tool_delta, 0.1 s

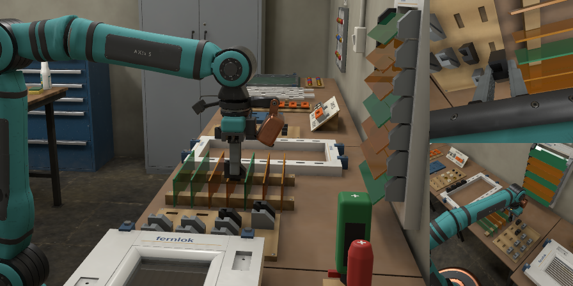R 43 361 1142, 1 100 0, 15 0 99, 21. Base. Camera 483, 0 26 97, 100 1 0

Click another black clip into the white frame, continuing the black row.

R491559487500501500479 B500500500
